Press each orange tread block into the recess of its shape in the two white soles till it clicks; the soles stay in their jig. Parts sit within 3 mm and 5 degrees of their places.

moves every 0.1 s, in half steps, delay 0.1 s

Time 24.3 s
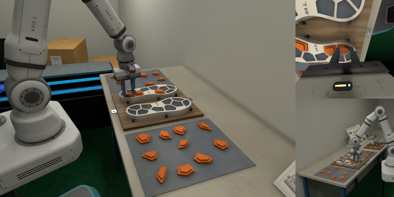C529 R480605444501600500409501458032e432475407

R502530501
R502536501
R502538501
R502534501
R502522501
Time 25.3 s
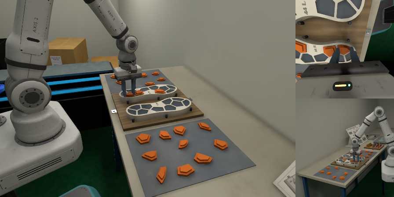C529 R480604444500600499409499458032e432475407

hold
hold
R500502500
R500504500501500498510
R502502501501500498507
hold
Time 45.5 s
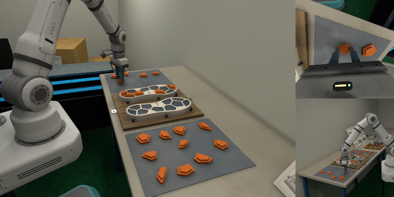C529 R465607495500600500433500574033e432486435

R549454447498446499500
R562458430497428501500
R570468422496422500500
R572480421494420500500
R573490419493420501500
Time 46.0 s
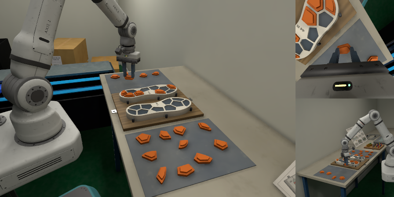C529 R482598477500600497402500520033e436481422

R571496419492422503500
R563504428493430501500
R551512443493440501500
R534520464495458502500
R521520480496474500500
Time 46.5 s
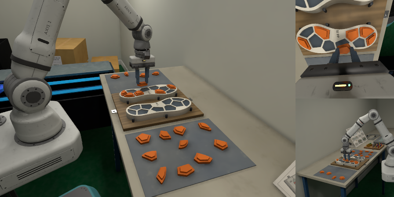C529 R497600460500600492408497462033e443482418

R508512490498488499500
R501504498500496500500
hold
hold
R499506502
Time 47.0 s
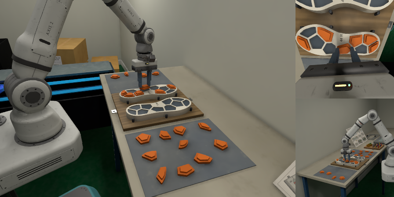C529 R498601459500600491410496456035e444482418

R499510502
R500512500
R500508500
R500504504
R499502508
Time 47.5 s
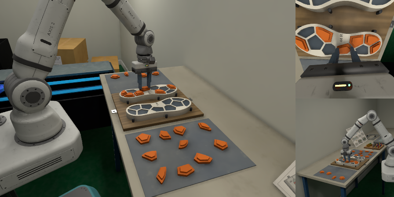C529 R498604459500600491410496457035e445483419

R500504506506500500500
R499506502513500501500
R501514498513500501500
R501520496509500499500
R501530496
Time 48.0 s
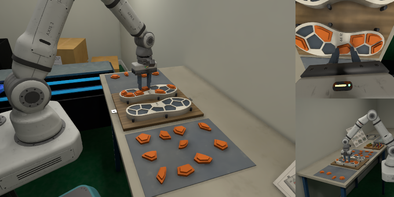C529 R498605460500600499410500456035e445482418

R501536496
R501538498
R501534498
R501522498
R501508498
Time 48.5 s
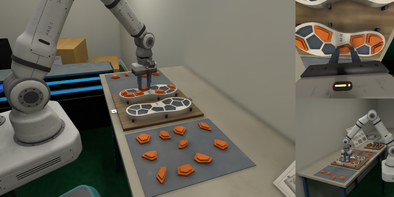C529 R498605460500600500410500456035e445483418

R501498498
R501492498
hold
R501494498
hold
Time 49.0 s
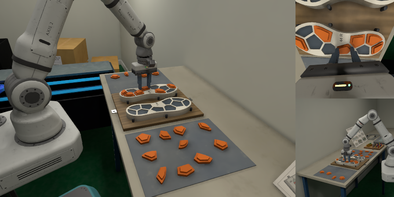C529 R498604460500600499410500456035e444482417

hold
hold
R500502500
R500504500500500500510
R500502500500500500506
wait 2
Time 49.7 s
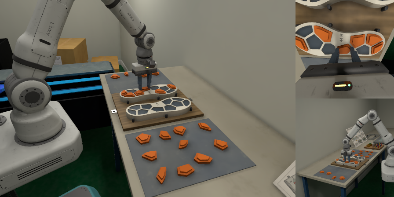C529 R498605460500600500410500456041e445482417

R499498502
R500490506
R498480516500500500503
R498478538500498500500
R498482559500496500500
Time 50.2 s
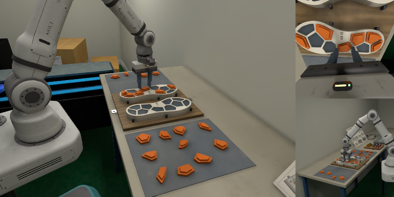C529 R498602462500600500410500456041e444482418

R498490581500496500500
R496498595500494500500
R496506602500494500500
R496510602500494500500
R497512600502494501500
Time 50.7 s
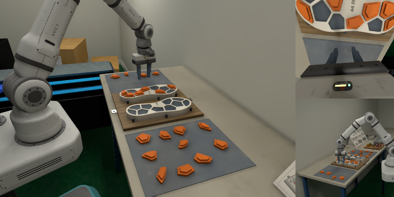C529 R497601486500600499412500452044e446490432

R497516600502494501500
R496520602502494501500
R497522600502494501500
R496520585502494501500
R497518568
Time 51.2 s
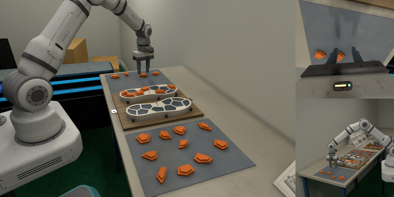C529 R497606513499600499415499447044e449504449

R498516549501496498500
R499512530
R500506515
R500502504502500501500
hold
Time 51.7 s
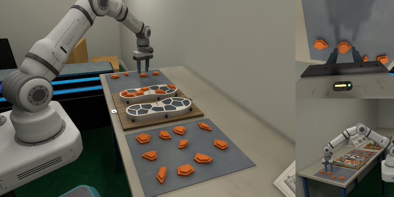C529 R496609523500600499417500445044e450509454

hold
R500510500
R500520500
R500520500
R500512500500500500483
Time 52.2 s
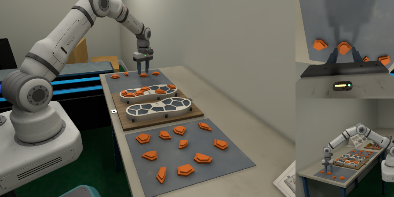C529 R496612523500600500417500445044e451511454

R501506498
R500504500
hold
hold
hold
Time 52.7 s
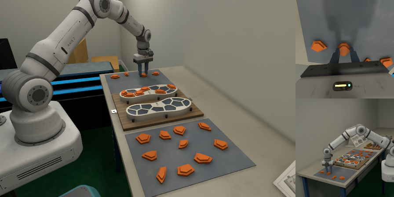C529 R496613523500600500417500445031e451511455

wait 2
R500488496
R501472492500502500500
R505456476500508500500
R510450459498518499500
R518450434498528499500
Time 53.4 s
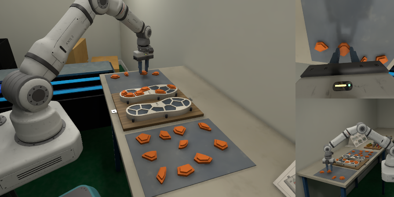C529 R497605518500600499413500451031e450505450

R522456414499536497500
R523466404499540497500
R523476399499540497500
R526484398499540497500
R526490398497540497500
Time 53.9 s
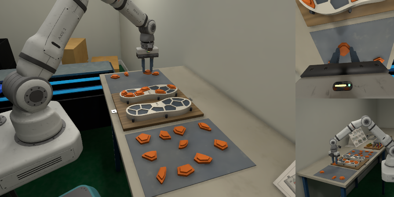C529 R504597493502600499401502485031e448492433

R526496398498540495500
R525504400498538495500
R520508411498534495500
R517514429498530495500
R512518455498520495500
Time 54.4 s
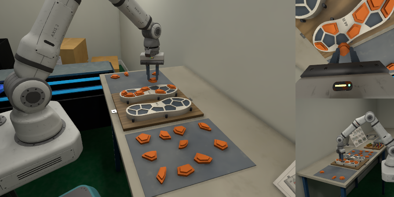C529 R510598468506600496402507519031e448485422

R506518474499512497500
R503510488
hold
hold
R499500502
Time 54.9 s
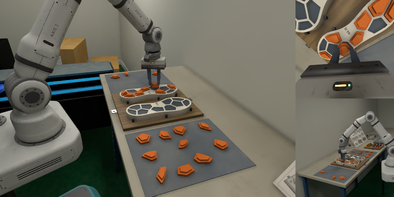C529 R511601464507600495403508524032e449486421

hold
hold
R500506500
R500514500
R500514500
R499508502
